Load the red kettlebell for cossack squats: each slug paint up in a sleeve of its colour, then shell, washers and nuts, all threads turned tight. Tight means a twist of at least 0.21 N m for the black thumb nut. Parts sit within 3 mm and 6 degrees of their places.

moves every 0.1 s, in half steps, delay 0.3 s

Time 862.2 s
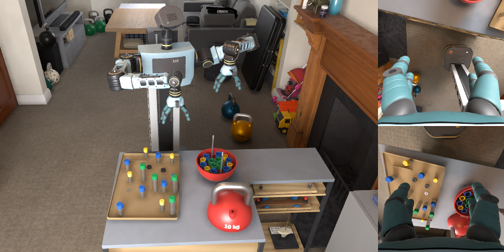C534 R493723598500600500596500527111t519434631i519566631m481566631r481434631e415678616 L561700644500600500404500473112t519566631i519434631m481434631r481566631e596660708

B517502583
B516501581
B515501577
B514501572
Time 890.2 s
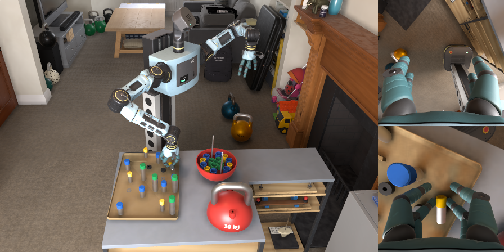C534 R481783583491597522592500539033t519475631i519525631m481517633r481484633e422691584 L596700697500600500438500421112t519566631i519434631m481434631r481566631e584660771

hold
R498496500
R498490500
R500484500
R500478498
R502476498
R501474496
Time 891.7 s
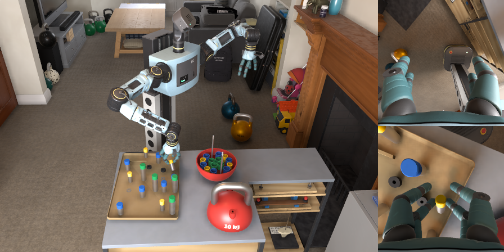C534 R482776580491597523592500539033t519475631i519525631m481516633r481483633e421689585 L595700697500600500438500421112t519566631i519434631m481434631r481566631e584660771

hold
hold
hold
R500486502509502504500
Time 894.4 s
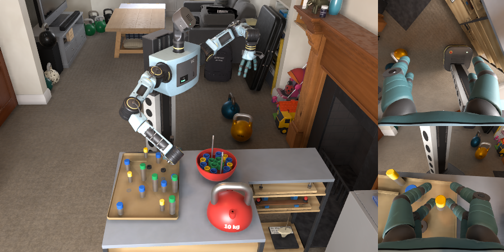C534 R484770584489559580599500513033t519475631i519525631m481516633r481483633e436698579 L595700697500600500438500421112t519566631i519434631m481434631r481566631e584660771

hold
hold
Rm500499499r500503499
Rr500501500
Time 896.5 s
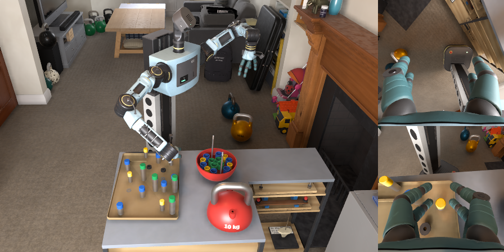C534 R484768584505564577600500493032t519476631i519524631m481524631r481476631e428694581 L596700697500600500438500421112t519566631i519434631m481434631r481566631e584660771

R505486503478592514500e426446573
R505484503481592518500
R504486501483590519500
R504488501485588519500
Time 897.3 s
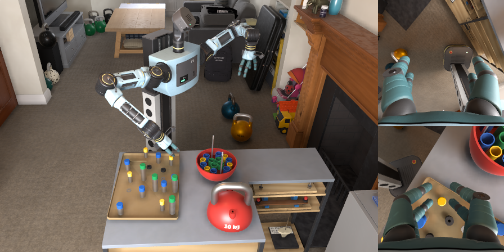C534 R486764584548584524543500410032t519476631i519524631m481524631r481476631e404674602 L595700697500600500438500421112t519566631i519434631m481434631r481566631e584660771

hold
hold
hold
hold
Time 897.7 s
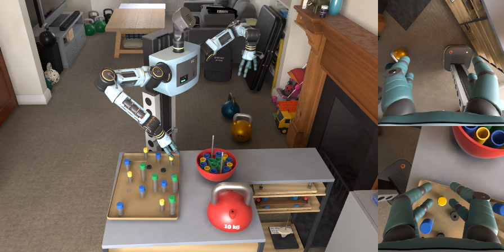C534 R487766584548587514527500404032t519476631i519524631m481524631r481476631e405672602 L596700697500600500438500421112t519566631i519434631m481434631r481566631e584660771

R500512500
R500524500
R500534498
R500536498
R498526500
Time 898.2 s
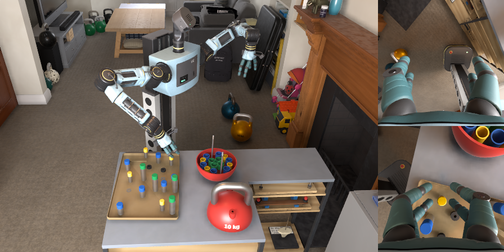C534 R487766584548587513527500404032t519476631i519524631m481524631r481476631e405672602 L595700697500600500438500421112t519566631i519434631m481434631r481566631e584660771

R498514500
hold
hold
hold
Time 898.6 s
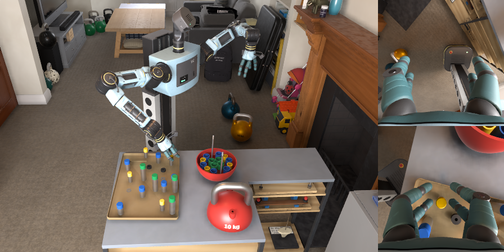C534 R487772583548587513527500404032t519476631i519524631m481524631r481476631e407675599 L596700697500600500438500421112t519566631i519434631m481434631r481566631e584660771

Rm500492500r500509500
hold
hold
Rm500496500
Rm500495500r500505499
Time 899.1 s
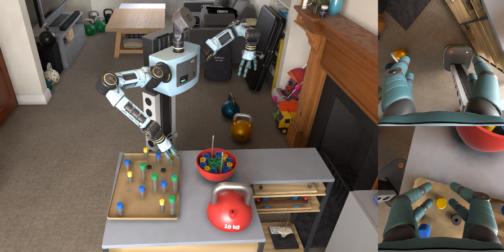C534 R487773583548587513527500404032t519476631i519524631m481523631r481477631e407675599 L595700697500600500438500421112t519566631i519434631m481434631r481566631e584660771

Rm500493500r500507499
Rm500491499r500509498
Rm500490498r500511497
Rm500489496r500513496
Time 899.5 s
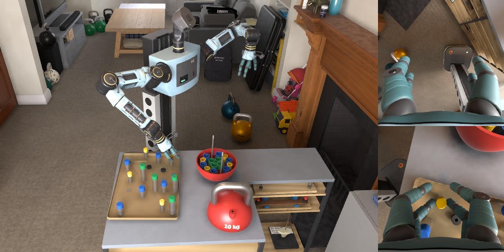C534 R487772583548587513527500404032t519476631i519524631m481517632r481482632e407675599 L595700697500600500438500421112t519566631i519434631m481434631r481566631e584660771

Rm500490496r500514495
hold
hold
R498476502
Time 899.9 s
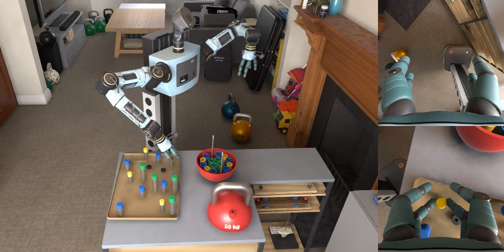C534 R487772583548587513527500404032t519476631i519524631m481517632r481483632e407675599 L596700697500600500438500421112t519566631i519434631m481434631r481566631e584660771

R500452500
R509424494500502498500
R520410486500504500500
R547410469500508500500
R571418448500510500500
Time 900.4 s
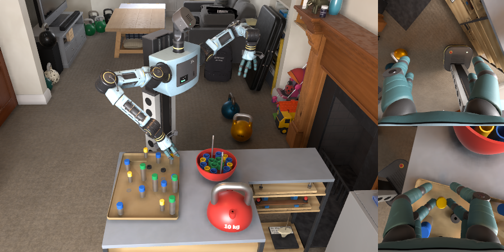C534 R487768583548587513526500404032t519476631i519524631m481517632r481484632e406674600 L595700696500600500438500421112t519566631i519434631m481434631r481566631e584660771

R591428434500514498500
R602434426500516498500
R606436427500516498500
R611434432500518498500
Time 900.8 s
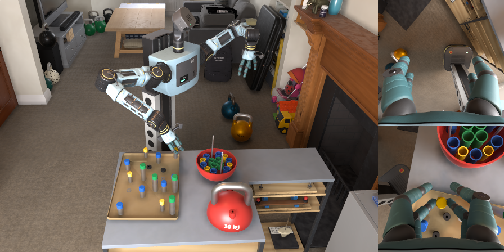C534 R497753576548587511522500402032t519476631i519524631m481517632r481484632e407673599 L596700697500600500438500421112t519566631i519434631m481434631r481566631e584660771

R615434441498518498500
R619432453498518498500
R624432466498518498500
R628434478498518498500e610558444
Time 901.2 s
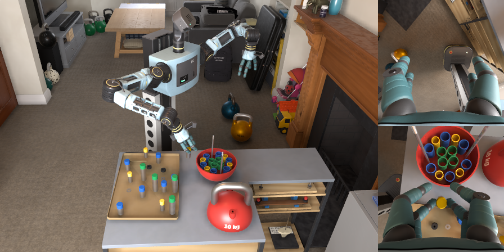C534 R514744564549587507513501401032t519476631i519524631m481517632r481484632e417682588 L595700697500600500438500421112t519566631i519434631m481434631r481566631e584660771

R631434491498518498500e623546450
R633434501498518498500e631534459
R634436511498518500500e638524468
R631444514498516500500e638514478
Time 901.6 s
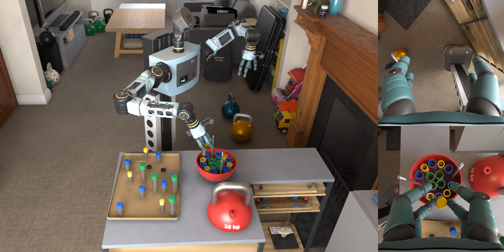C534 R534733559550587502503501400032t519476631i519524631m481518632r481484632e433692579 L595700697500600500438500421112t519566631i519434631m481434631r481566631e584660771

R615478515498514500500e618510488
R594516513498512498500
R559548509
R529562505
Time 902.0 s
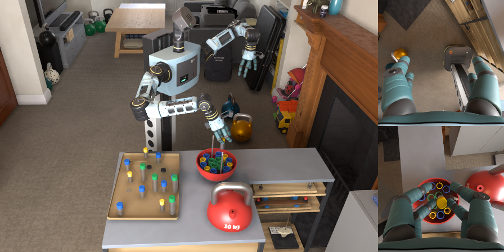C534 R553725560549587498495501400032t519476631i519524631m481518632r481484632e450695575 L596700697500600500438500421112t519566631i519434631m481434631r481566631e584660771

R509554502
R500536502
hold
R498506502
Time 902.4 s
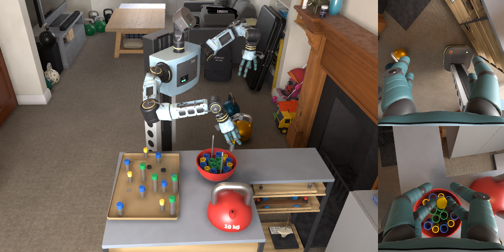C534 R563732561549587496491500400032t519476631i519524631m481518632r481484632e461698575 L596700697500600500438500421112t519566631i519434631m481434631r481566631e584660771

hold
hold
hold
hold
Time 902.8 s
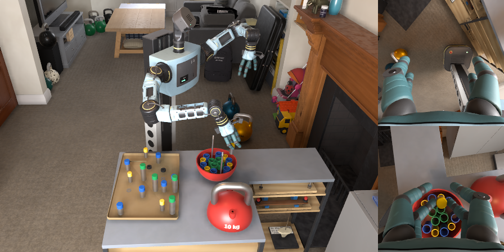C534 R563735561550587495491500400032t519476631i519524631m481518632r481484632e460699575 L596700697500600500438500421112t519566631i519434631m481434631r481566631e584660771

hold
R496498501
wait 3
R496514501
R494530503
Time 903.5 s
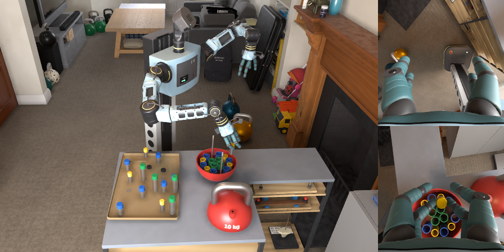C534 R563736561550587495491500400032t519476631i519524631m481518632r481484632e460699575 L596700697500600500438500421112t519566631i519434631m481434631r481566631e584660771

R493548503
R494556503
R496560501
R498554500
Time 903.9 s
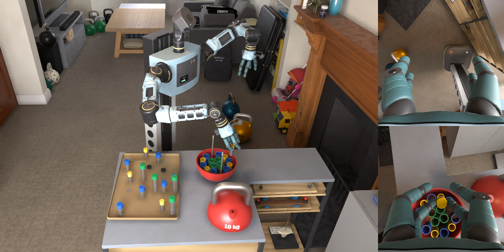C534 R562738561550587495491500400032t519476631i519524631m481518632r481484632e460700575 L596700697500600500438500421112t519566631i519434631m481434631r481566631e584660771

R498540502
R498524502
R496512503
hold
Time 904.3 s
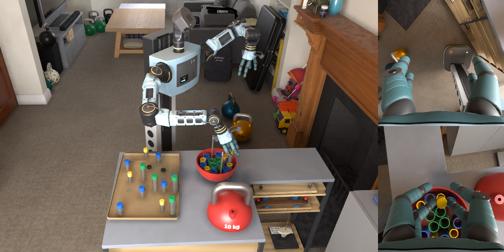C534 R562748561550587495491500400032t519476631i519524631m481518632r481484632e459703576 L596700697500600500438500421112t519566631i519434631m481434631r481566631e584660771

R498500500
hold
hold
hold
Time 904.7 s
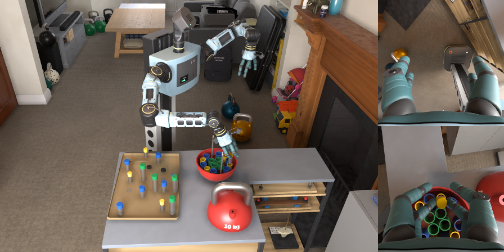C534 R562750561550587495491500400032t519476631i519524631m481518632r481484632e459704576 L596700697500600500438500421112t519566631i519434631m481434631r481566631e584660771

R498500502
R500504502
R500506502
hold
R498502500
hold
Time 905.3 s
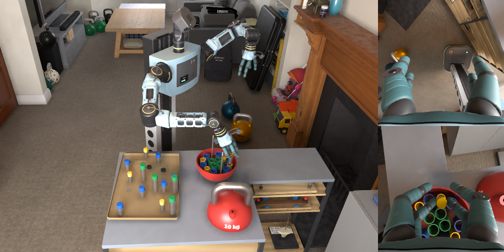C534 R562751561550587495491500400032t519476631i519524631m481518632r481484632e459705576 L596700697500600500438500421112t519566631i519434631m481434631r481566631e584660771

hold
hold
R498504500
R498510500
R496516501
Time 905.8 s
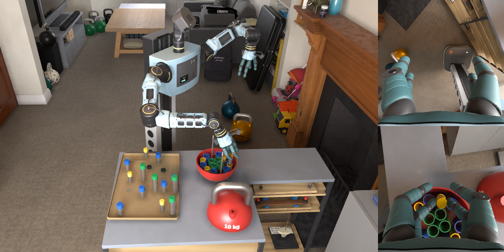C534 R562752561550587495491500400032t519476631i519524631m481518632r481484632e459705576 L596700697500600500438500421112t519566631i519434631m481434631r481566631e584660771

R496520503
R496526503
R498530502
R498532502
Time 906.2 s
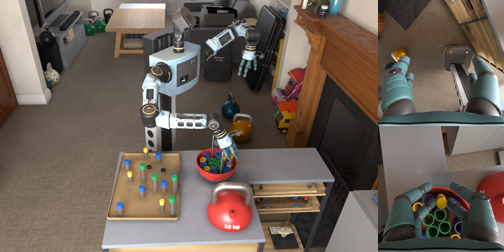C534 R562754561550587495491500400032t519476631i519524631m481518632r481484632e459705576 L596700697500600500438500421112t519566631i519434631m481434631r481566631e584660771

R498532502
R498522500
R498512500
hold
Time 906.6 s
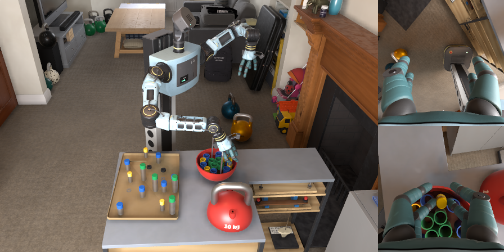C534 R562759561550587495491500400032t519476631i519524631m481518632r481484632e459707577 L596700697500600500438500421112t519566631i519434631m481434631r481566631e584660771

hold
hold
Rm500498499r500500499
Rm500499500r500500499
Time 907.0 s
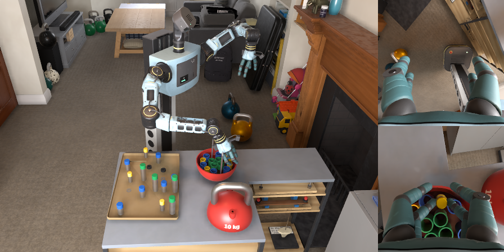C534 R562761561550587495491500400032t519476631i519524631m481518632r481484632e459708577 L596700697500600500438500421112t519566631i519434631m481434631r481566631e584660771

Rm500501500r500499500
Rt500503500i500497500r500501500
R498496500
R498474500i500498500m500499500
R498450500m500499500e501480494
R498420502r500502500e502472491
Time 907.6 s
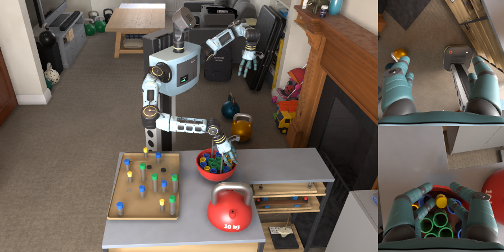C534 R562761561550587495491500400029t519477631i519523631m481519632r481482632e459708577 L596700697500600500438500421112t519566631i519434631m481434631r481566631e584660771

R498402502e502464489
R498392502m500505499r500495500
R498392500t500499500m500504499
R498400502
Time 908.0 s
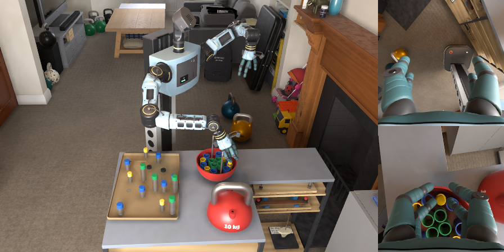C534 R562753561550587495491500400026t519479631i519522631m481518632r481483632e459706576 L596700697500600500438500421112t519566631i519434631m481434631r481566631e584660771

R498414502
R498442502r500499499
hold
hold
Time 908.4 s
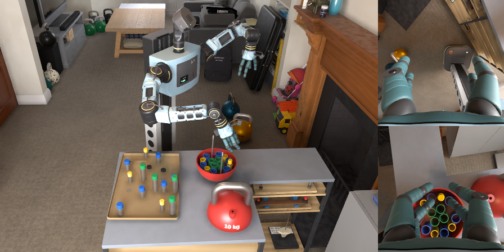C534 R562735561550587495491500400027t519478631i519522631m481522632r481478632e460699575 L596700697500600500438500421112t519566631i519434631m481434631r481566631e584661771

Rm500499500
hold
hold
R498490500
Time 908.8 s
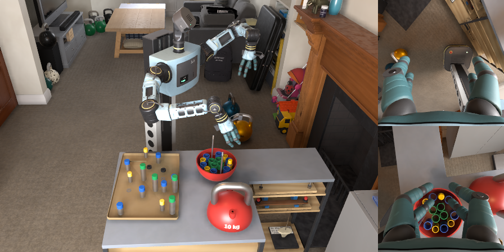C534 R562731561550587495491500400027t519478631i519522631m481522631r481478631e460698575 L596700697500600500438500421112t519566631i519434631m481434631r481566631e584661771

R498482500
R498480500
hold
hold
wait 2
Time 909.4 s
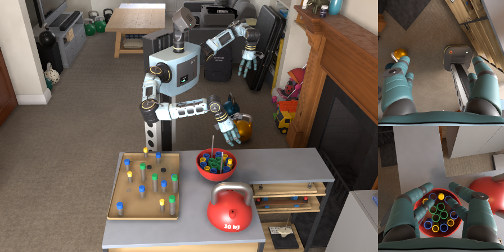C534 R562729561550587495491500400027t519478631i519522631m481521631r481478631e460698574 L596700697500600500438500421112t519566631i519434631m481434631r481566631e584661771

R500500500
R500510500e502508500 L498510500e502508498
R498526500e502524500 L498526500e502524498
R498544502e502540500 L498544502e502542500
R498556502e500552500 L498556502e502552500
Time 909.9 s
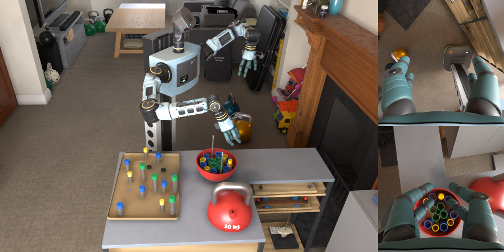C534 R562729561550587495491500400027t519478631i519522631m481521631r481478631e461698574 L596700697500600500438500421112t519566631i519434631m481434631r481566631e584661771

R498558502e502556500 L498558502e502554500
R498550500e502552500 L498552500e500552498
R498534500e504542499 L498534500e499540496
hold
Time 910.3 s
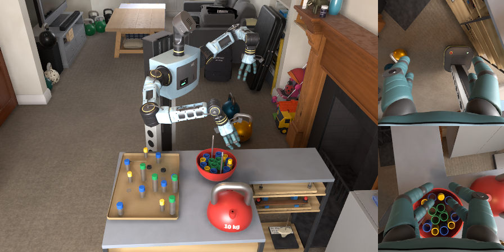C534 R562736561550587495491500400027t519478631i519522631m481521631r481478631e460702574 L596707697500600500438500421112t519566631i519434631m481434631r481566631e584666771

hold
hold
hold
R498484502
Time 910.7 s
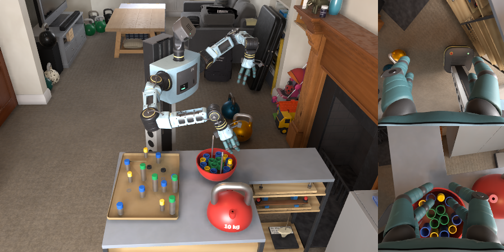C534 R562741561550587495491500400027t519478631i519522631m481521631r481478631e461710574 L596713697500600500438500421112t519566631i519434631m481434631r481566631e584673771

R498470500
R498456500
R498456500502500500500
R498468502
R498482502
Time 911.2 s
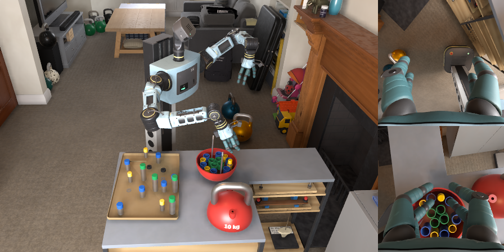C534 R562739561550587495491500400027t519478631i519522631m481521631r481478631e461709574 L596713697500600500438500421112t519566631i519434631m481434631r481566631e584673771

hold
hold
hold
B500500501
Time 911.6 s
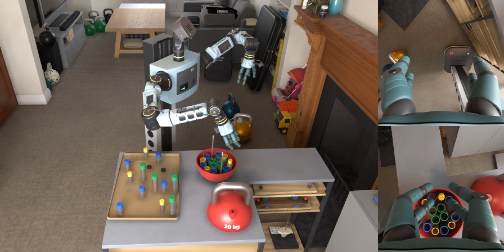C534 R562734561550587496491501400027t519478631i519522631m481521631r481478631e462708574 L596713697500600500438500421112t519566631i519434631m481434631r481566631e584673771

B501499509
B503498525
B505496543
B507495557
B508494565
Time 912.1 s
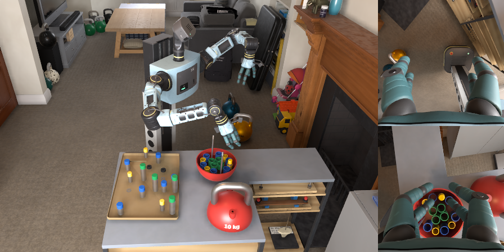C534 R563734562550587496492501400027t519478631i519522631m481521631r481478631e463708574 L596713697500600500439500421112t519566631i519434631m481434631r481566631e584673772

B508494569
B508494567
B507495559
B505496546
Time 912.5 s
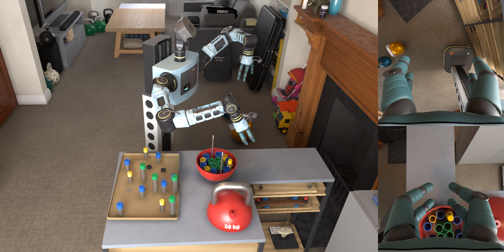C534 R584734572550587504507501400027t519478631i519522631m481521631r481478631e483708569 L596713711500600500451500413112t519566631i519434631m481434631r481566631e573673783

B503497530
B501499513
hold
hold
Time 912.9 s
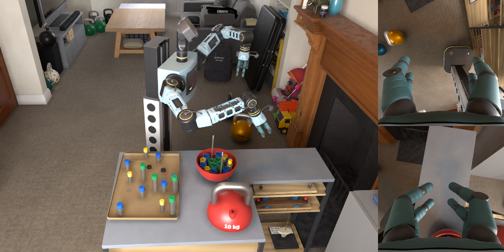C534 R605734588548587512524501403027t519478631i519522631m481521631r481478631e506708568 L593713727500600500467500406112t519566631i519434631m481434631r481566631e558673794

hold
hold
R496472499t500498500i500502500m500503500r500498500
R485448499500494500500
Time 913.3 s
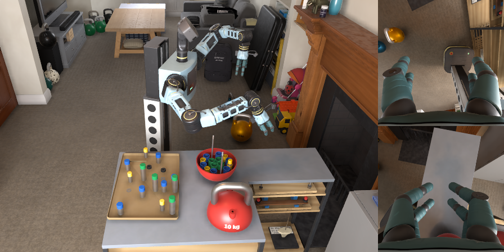C534 R608734591548587513526501403027t519478631i519522631m481521631r481478631e509708568 L592713730500600500469500405112t519566631i519434631m481434631r481566631e556673795

R451444491500478500500
R411462484500460500500
R379484476500446500500
R363498473500438500500
